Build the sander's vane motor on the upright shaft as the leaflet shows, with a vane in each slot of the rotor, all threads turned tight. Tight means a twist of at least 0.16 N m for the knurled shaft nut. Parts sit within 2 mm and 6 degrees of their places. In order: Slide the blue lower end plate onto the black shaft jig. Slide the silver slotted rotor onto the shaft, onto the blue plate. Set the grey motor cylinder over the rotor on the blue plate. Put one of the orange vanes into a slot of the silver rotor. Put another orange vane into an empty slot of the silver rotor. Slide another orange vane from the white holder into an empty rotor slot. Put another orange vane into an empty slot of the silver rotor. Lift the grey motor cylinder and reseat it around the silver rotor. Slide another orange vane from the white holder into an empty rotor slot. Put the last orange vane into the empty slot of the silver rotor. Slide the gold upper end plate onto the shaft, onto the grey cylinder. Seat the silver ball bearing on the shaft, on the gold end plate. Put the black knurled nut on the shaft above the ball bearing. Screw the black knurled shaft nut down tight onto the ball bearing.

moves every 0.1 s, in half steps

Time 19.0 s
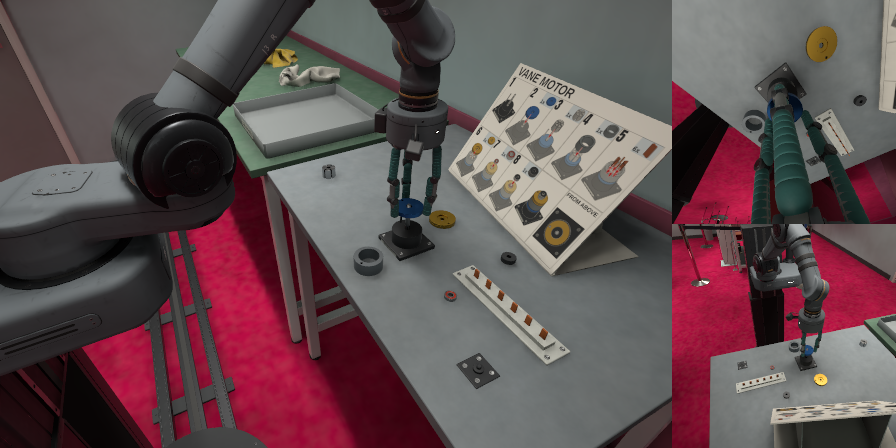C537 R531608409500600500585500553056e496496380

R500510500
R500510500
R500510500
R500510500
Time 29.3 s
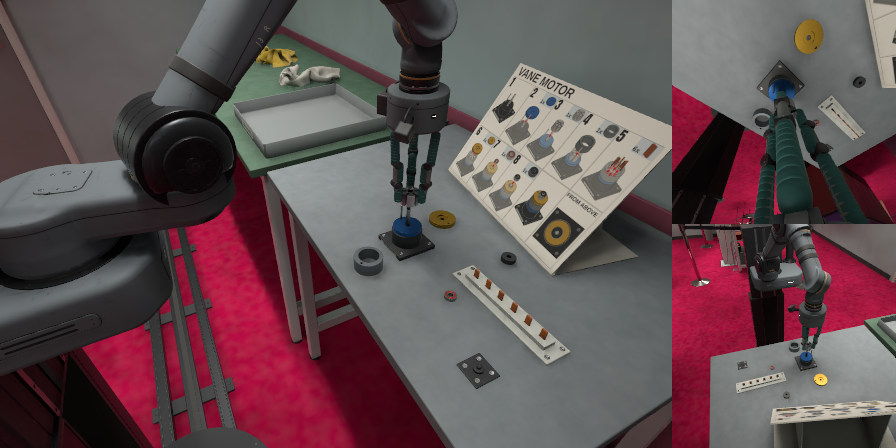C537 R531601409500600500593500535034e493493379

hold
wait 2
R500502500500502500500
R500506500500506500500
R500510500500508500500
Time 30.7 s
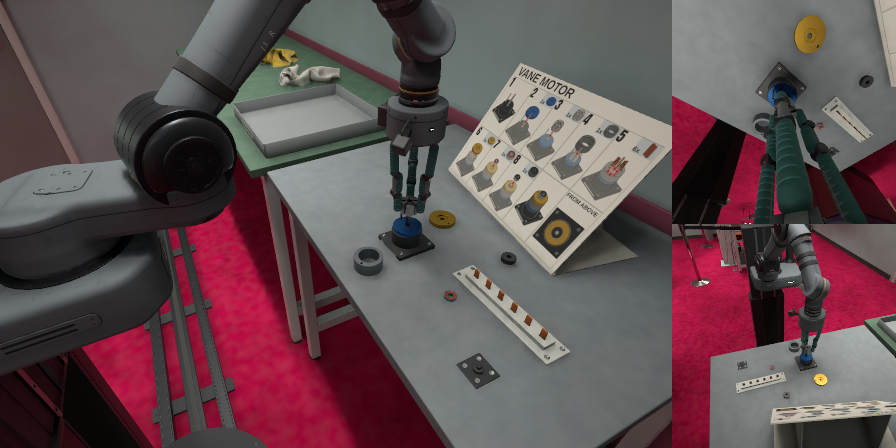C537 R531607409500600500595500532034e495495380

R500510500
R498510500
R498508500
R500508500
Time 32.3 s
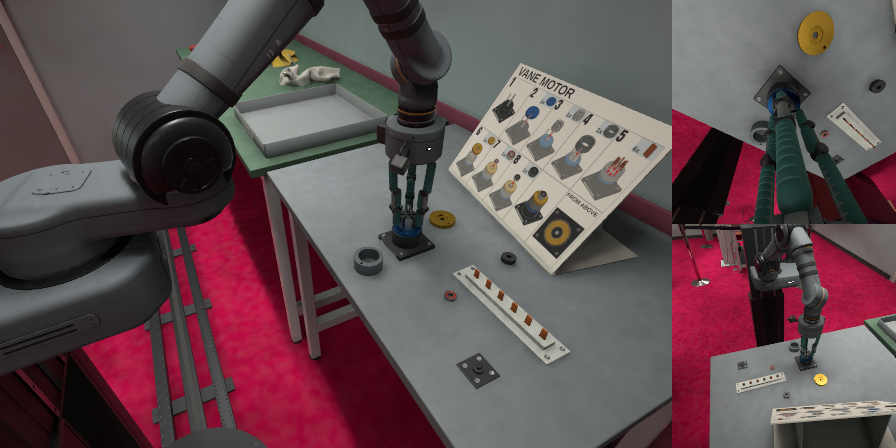C537 R531615409500600500595500532034e498500382

R502500500
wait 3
R500500500
hold
hold
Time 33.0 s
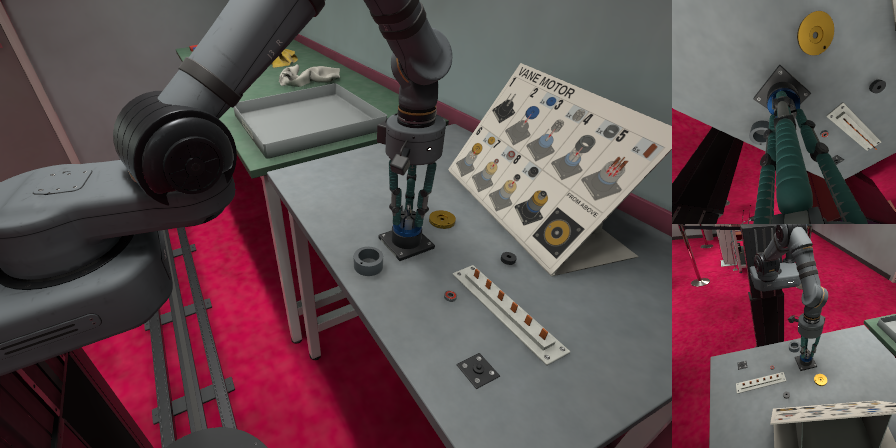C537 R531615409500600500595500532034e498500382

hold
R500500500500500500537
hold
hold
hold
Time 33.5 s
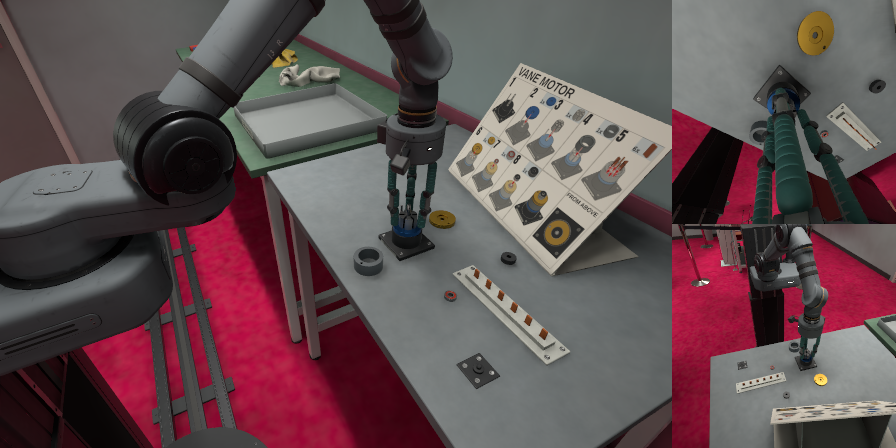C537 R531615409500600500595500532049e498500382

hold
hold
hold
hold
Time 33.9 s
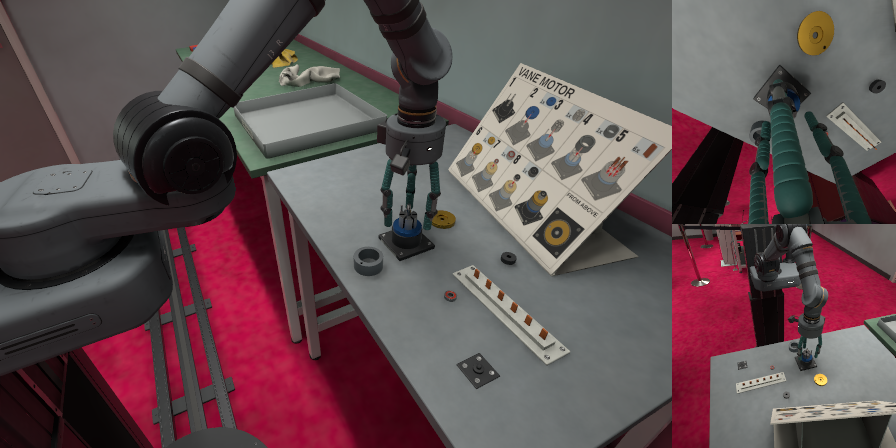C537 R531615409500600500595500532072e498500382

R500496500
R500482500
R500464500
R498440498
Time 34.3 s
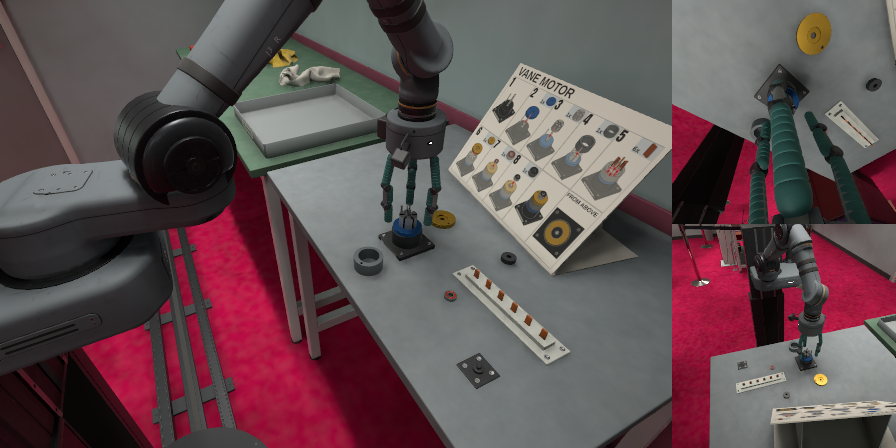C537 R531611409500600500595500532072e496497381

R491430493
R472446480
R451476464
R434510447
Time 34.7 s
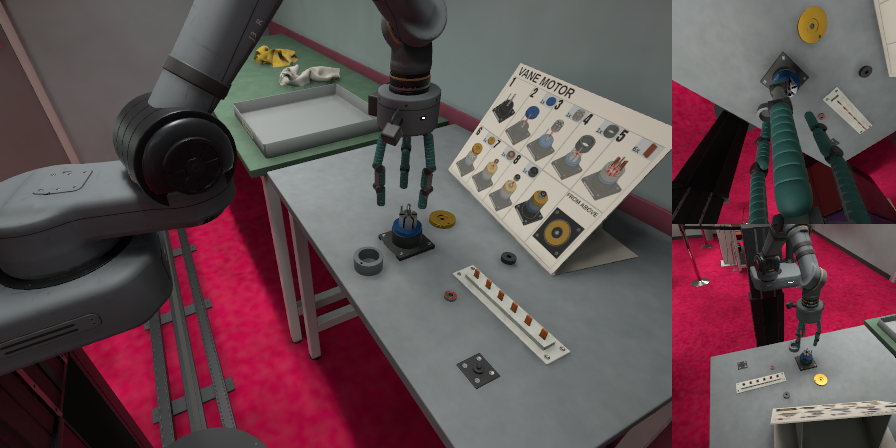C537 R527600406501600500595499532072e489489375

R427536440
R434556449
R451564462
R472556480
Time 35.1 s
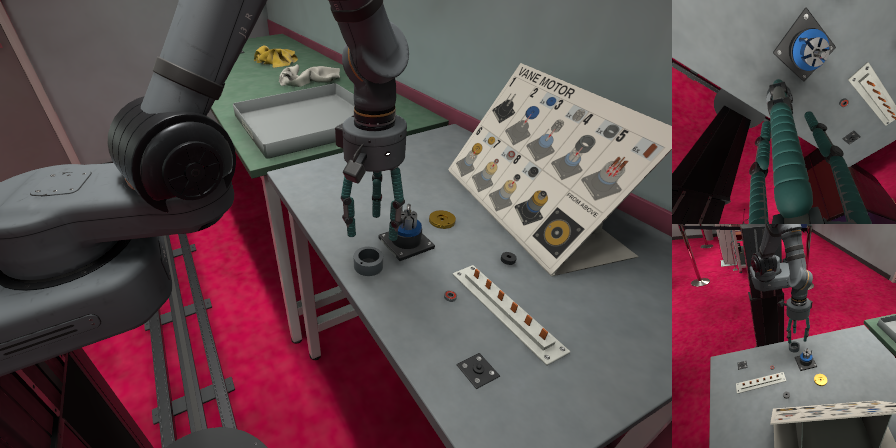C537 R512611394501600500595499532072e487487373

R489540491
R498520498
hold
hold
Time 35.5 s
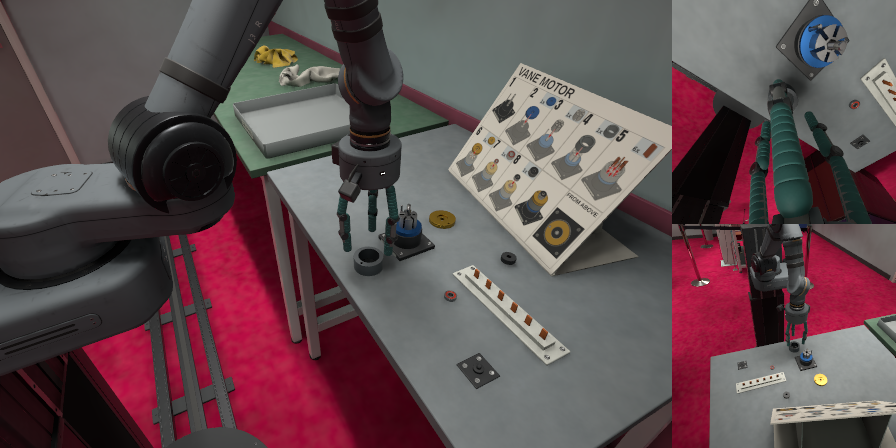C537 R510616393500600500595500532072e490490374

hold
R500514500
R500528498
R498540498
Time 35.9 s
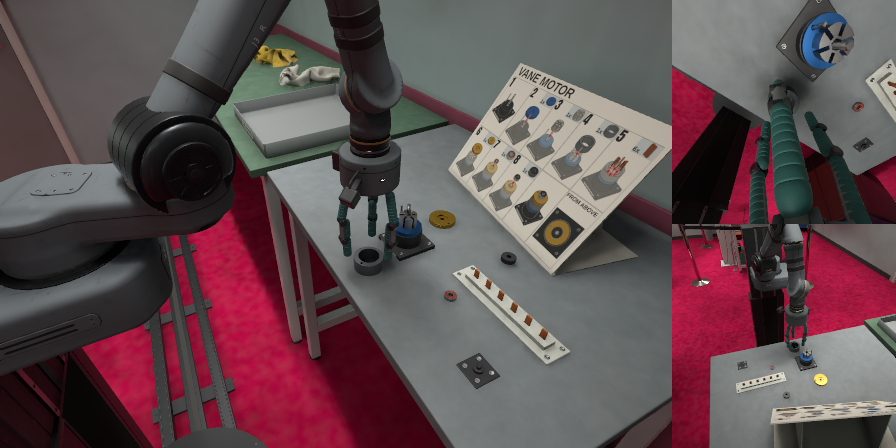C537 R510619393500600500595500532072e491492376

R498544500
R500536500
R500524500
hold
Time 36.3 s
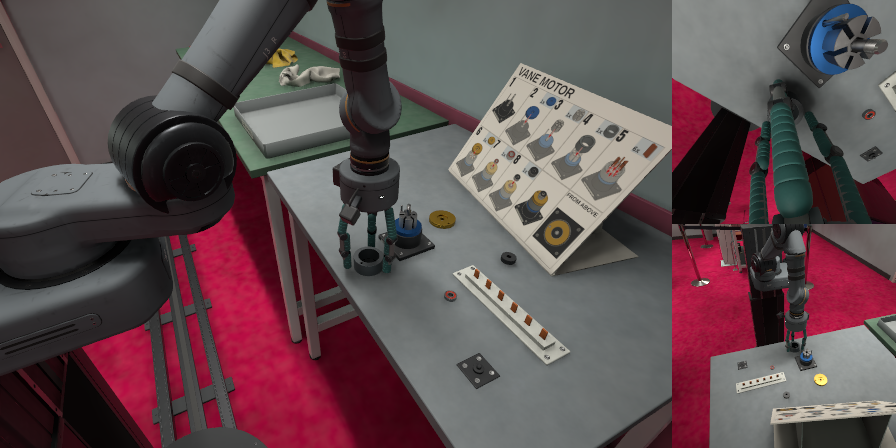C537 R510627393500600500595500532072e495497379

R500502500
hold
hold
R500500500500500500475
hold
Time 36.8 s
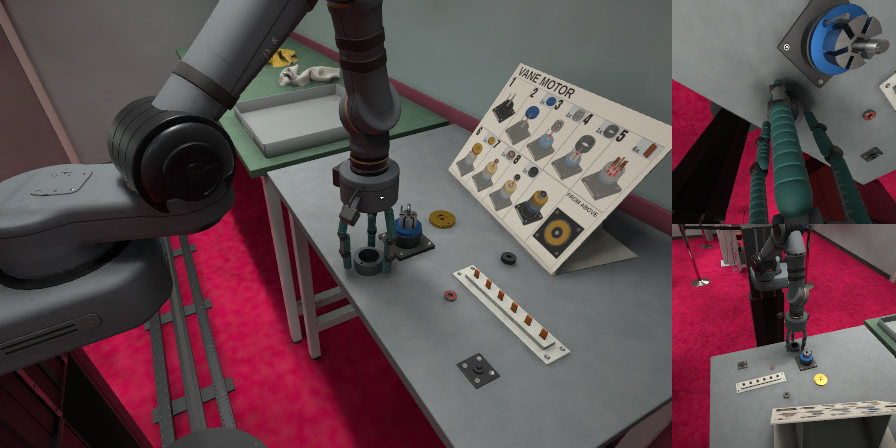C537 R510627393500600500595500532070e495498379

hold
hold
hold
hold
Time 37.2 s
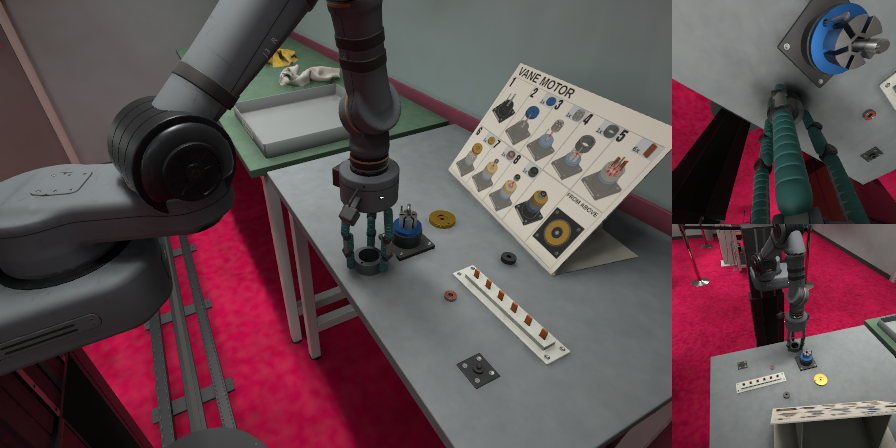C537 R510627393500600500595500532057e495497379

hold
hold
R502490500
R502474502
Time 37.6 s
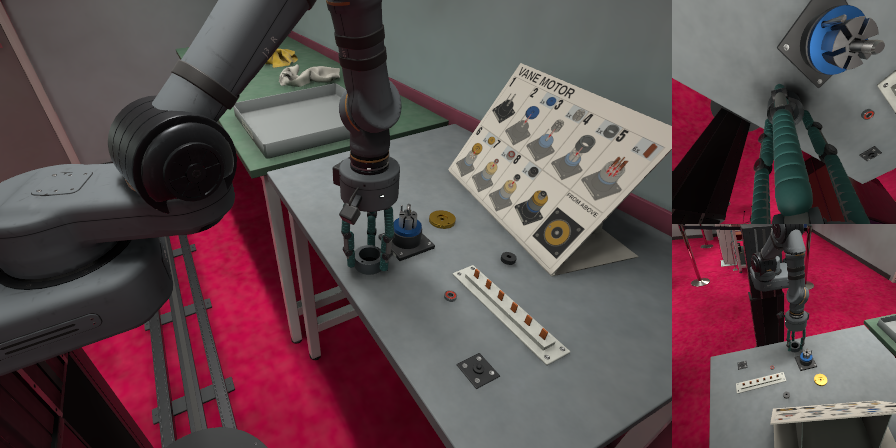C537 R510626393500600500595500532057e495497379

R504456502500506500500
R506440504500518500500
R511436509500534500500
R517438517500548500500
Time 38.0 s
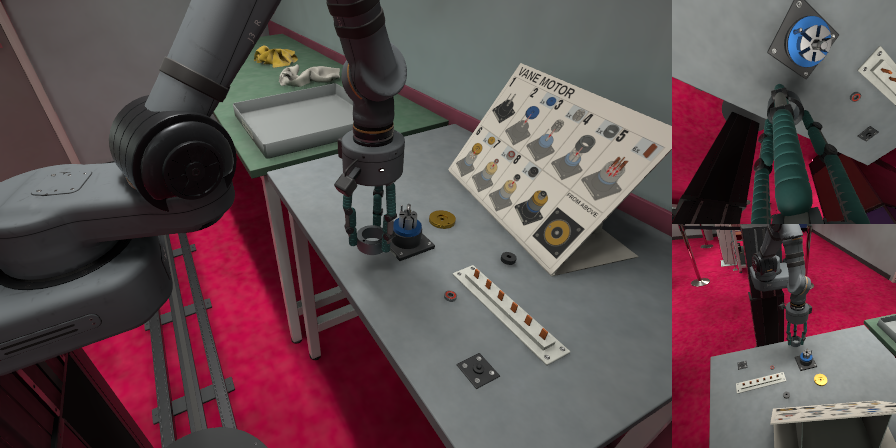C537 R512613394500600500599500514057e489489375

R526444520500560500500
R530450524500570500500
R534454527500576500500
R539458531500580500500
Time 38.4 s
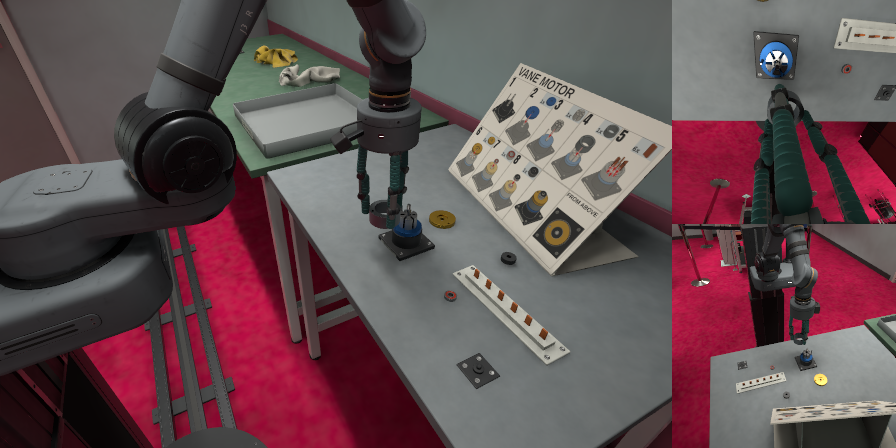C537 R519602400500600500592501461057e487486374

R541464533500582500500
R541470533500584498500
R538476529500582498500
R534482525500582498500
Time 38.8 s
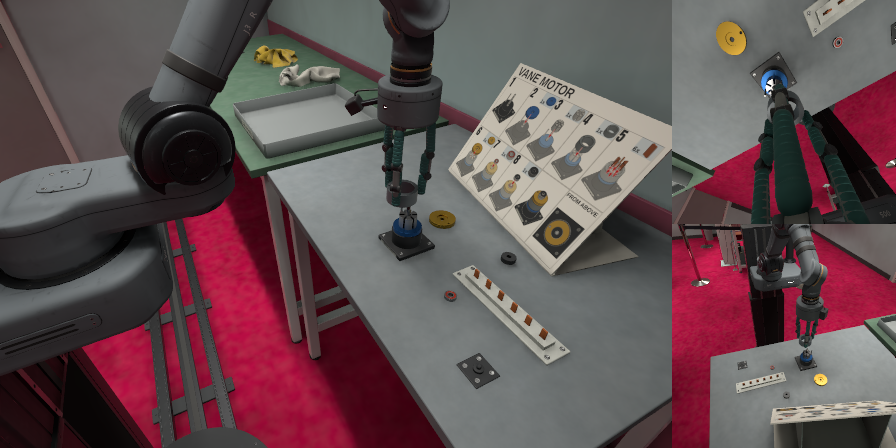C537 R527597406500600500558500418057e488488378

R526494520500578498500
R519508515500572500500
R511520509500566500500
R504528504500558498500
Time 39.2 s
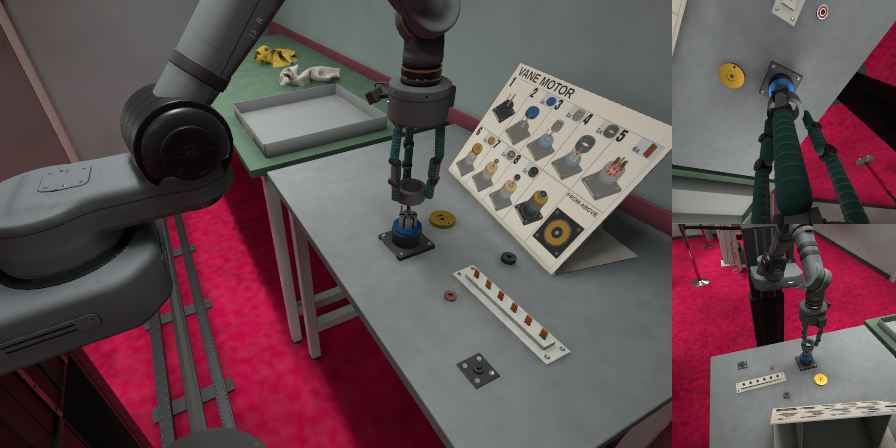C537 R531599409499600500500500400057e491491382

R500528500500544498500
R498526498500526500500
R498518500500510500500
hold
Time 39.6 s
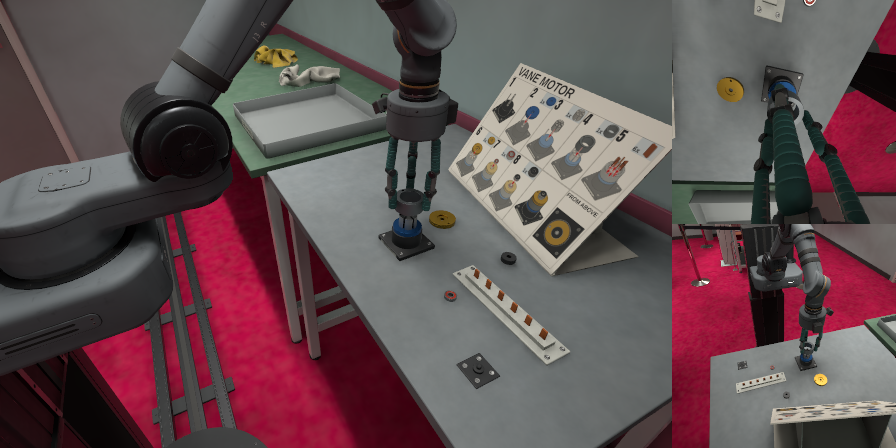C537 R531604409500600500483500401057e493493384

hold
hold
hold
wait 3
R500500498500502500500
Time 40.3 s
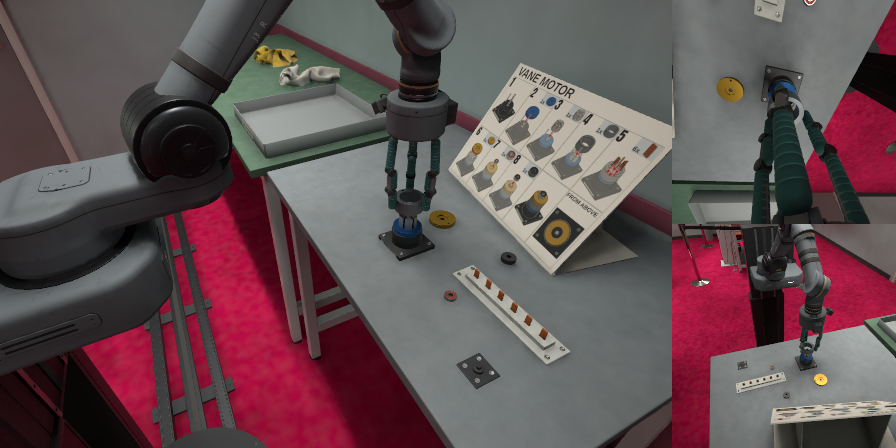C537 R531604409500600500483500401057e493493384

R502506498500504500500
R500508498500504500500
R500508500
R500508500
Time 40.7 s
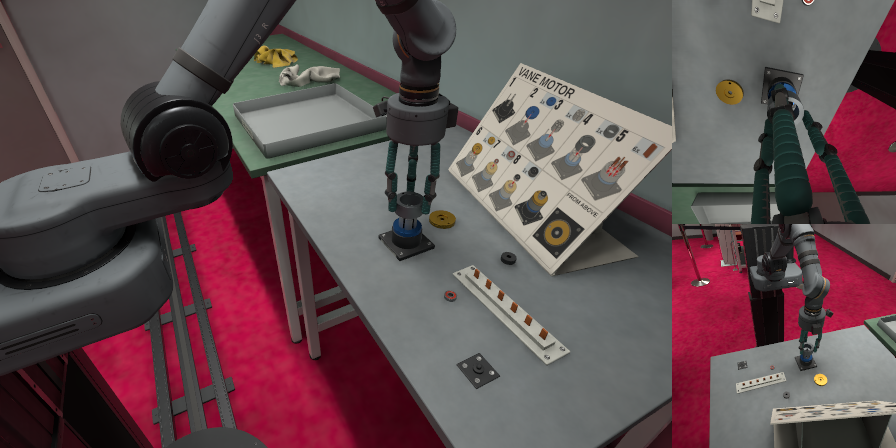C537 R531606409500600500481500402057e493494384

R500508500
R500508500
R500510500
R500510500
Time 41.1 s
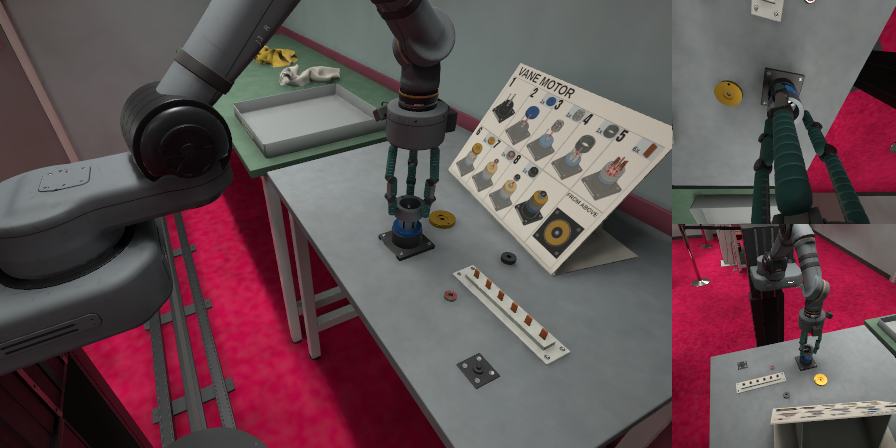C537 R531608409500600500481500402057e494495385

R500508500
R500508500
R500508498
R500508500
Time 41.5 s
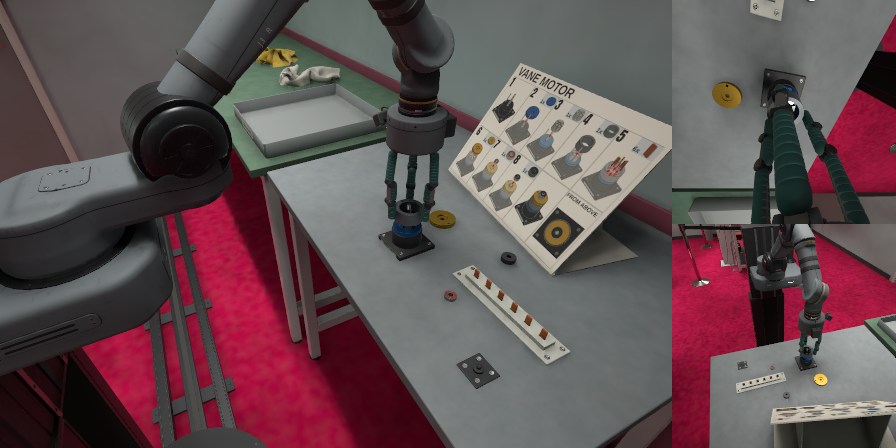C537 R531611409500600500481500402057e495496385

R500508500
R500508500
R500508500
R500510500
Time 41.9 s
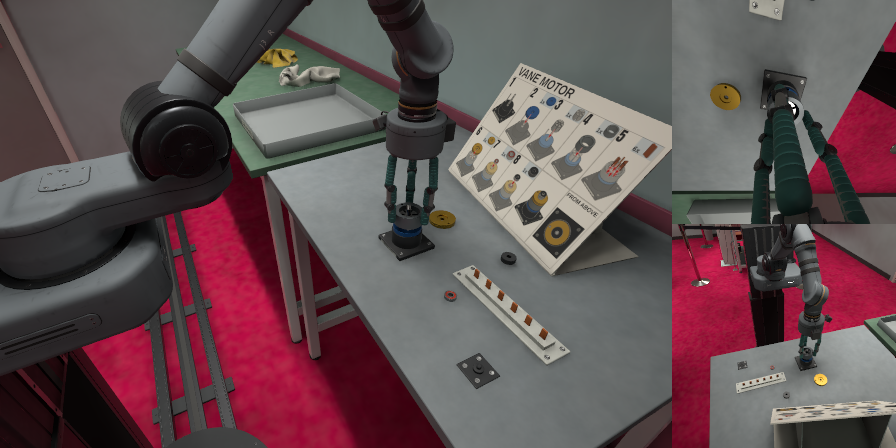C537 R531613409500600500481500402057e496497386

R500510500
R500508500
R500508500
R500506500
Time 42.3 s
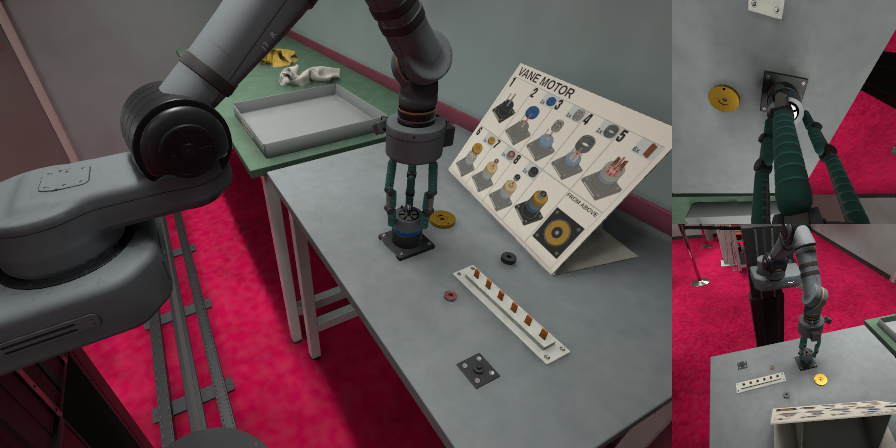C537 R531615409500600500481500402057e497498386

hold
hold
R500500500500500500500
hold
hold
hold
R500498500
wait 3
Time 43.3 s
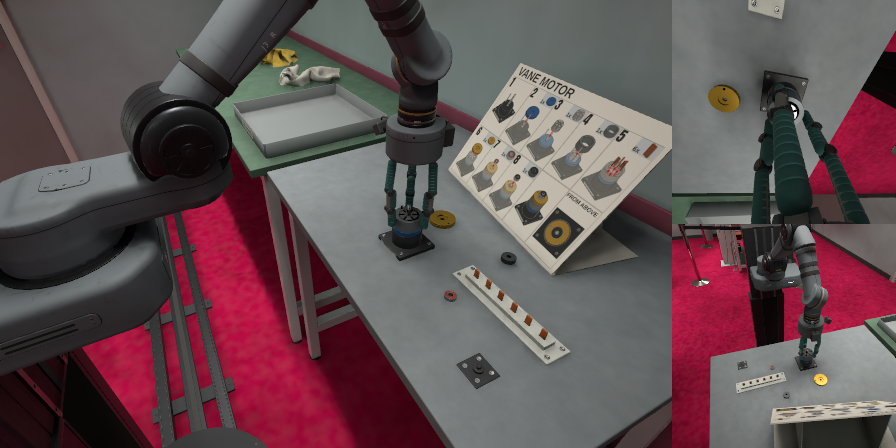C537 R531615409500600500481500402057e497498386

R500500500500500500512
hold
hold
hold
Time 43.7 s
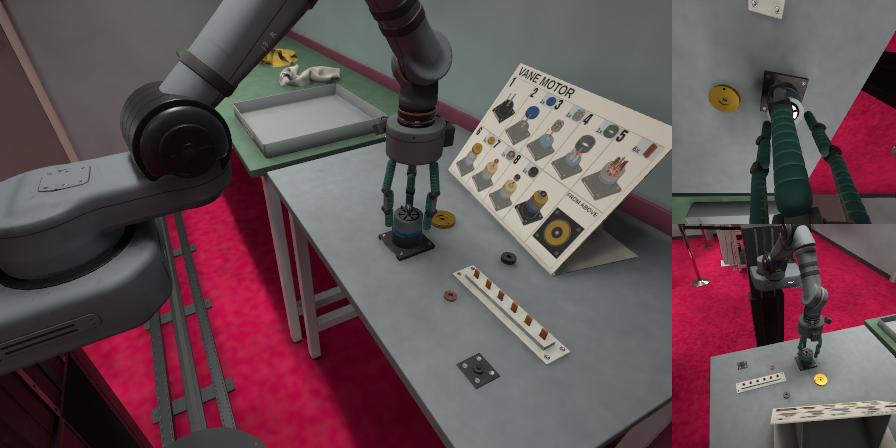C537 R531615409500600500481500402069e497498386

R500496500
R500480500
R500462498500502500500
R502444494
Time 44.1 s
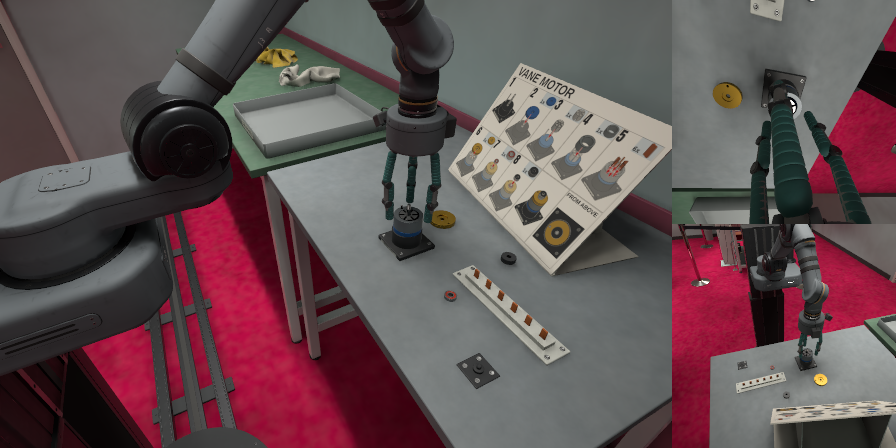C537 R531609409500600500480500402069e495496385

R509440483500504500500
R531454455500508500500
R550476426500512502500
R563494407500516502500
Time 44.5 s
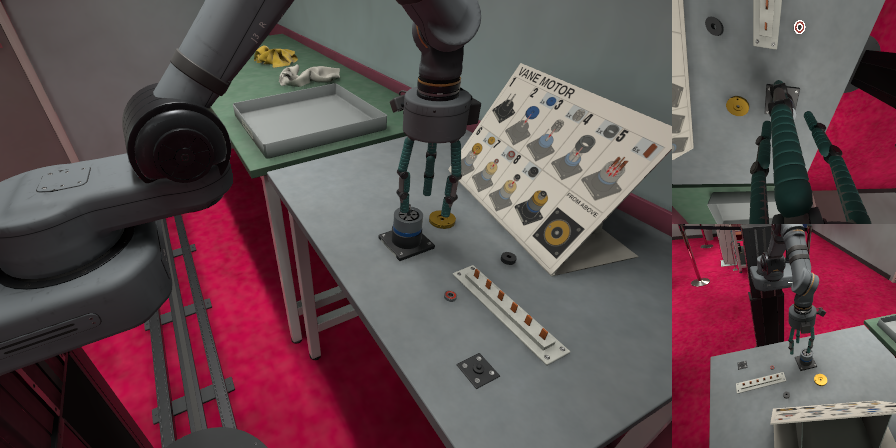C537 R539601397500600500474501403069e495492377

R566504398500518502500
R566510398500518500500
R568514398500518500500
R568516400498520498500
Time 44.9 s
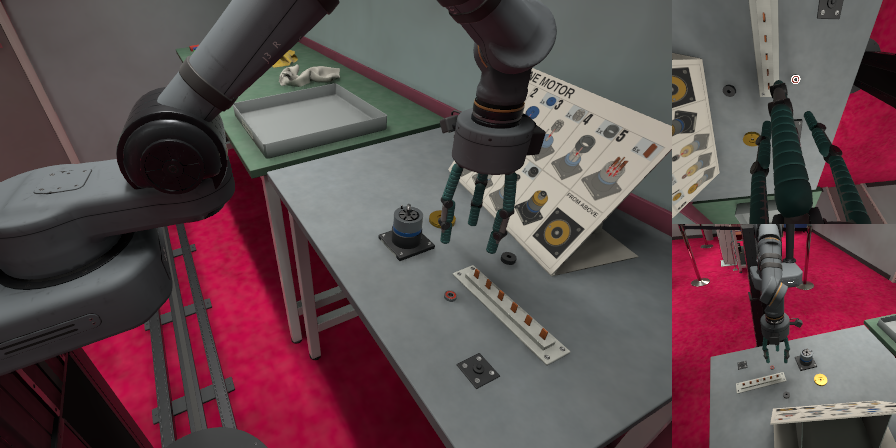C537 R554603375499600501461500408069e504496364

R568518400498520498500
R566522400500518498500
R564528401500518498500
R561536407500518498500
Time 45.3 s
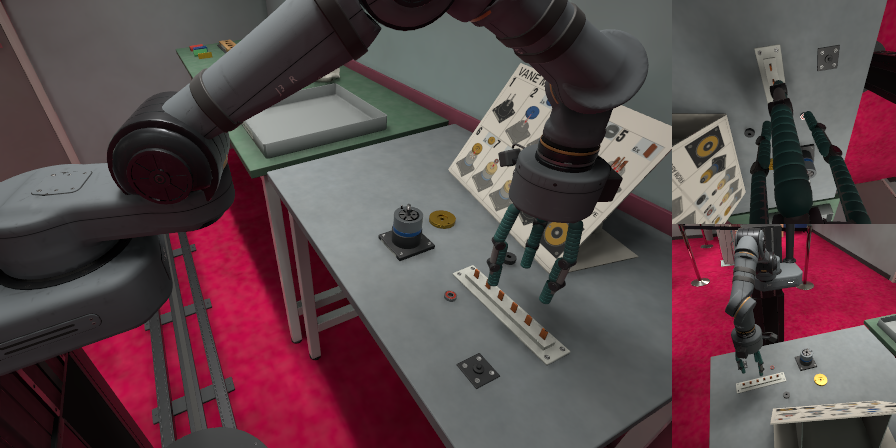C537 R568608353499600500448500415069e514506351

R554540421500514498500
R536540449500510498500
R518536476500508498500
R508520495
